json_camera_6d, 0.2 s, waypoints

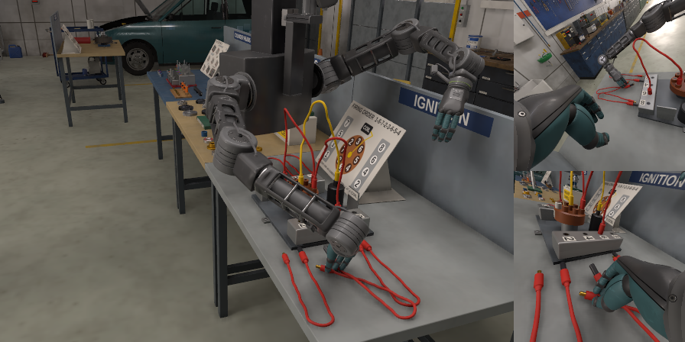R 192 251 1148, -26 81 53, 53 -35 78, 6, tips 15 38 124, 21 58 126, 4 61 126, -12 72 121. L 526 -107 1273, -13 89 44, 41 -36 84, 28, tips 15 -25 124, 21 -69 125, 4 -68 125, -13 -68 122. Base. Camera 1500, 2 -92 -39
{"right": {"position": [0.192, 0.251, 1.148], "rotation": [-0.811, -0.479, 0.336, 0.526, -0.345, 0.778], "gripper": 0.006, "thumb": [0.015, 0.038, 0.124], "index": [0.021, 0.058, 0.126], "middle": [0.004, 0.061, 0.126], "ring": [-0.012, 0.072, 0.121]}, "left": {"position": [0.526, -0.107, 1.273], "rotation": [-0.902, -0.295, 0.316, 0.411, -0.358, 0.838], "gripper": 0.028, "thumb": [0.015, -0.025, 0.124], "index": [0.021, -0.069, 0.125], "middle": [0.004, -0.068, 0.125], "ring": [-0.013, -0.068, 0.122]}, "base": [0.000, 0.000, 0.000]}

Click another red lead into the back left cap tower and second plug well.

{"right": {"position": [0.183, 0.262, 1.149], "rotation": [-0.798, -0.499, 0.336, 0.531, -0.320, 0.785], "gripper": 0.002, "thumb": [0.015, 0.043, 0.124], "index": [0.021, 0.060, 0.125], "middle": [0.004, 0.060, 0.126], "ring": [-0.013, 0.071, 0.122]}, "left": {"position": [0.525, -0.107, 1.274], "rotation": [-0.901, -0.296, 0.316, 0.411, -0.358, 0.838], "gripper": 0.028, "thumb": [0.015, -0.025, 0.124], "index": [0.021, -0.068, 0.125], "middle": [0.004, -0.069, 0.125], "ring": [-0.013, -0.068, 0.122]}, "base": [0.000, 0.000, 0.000]}
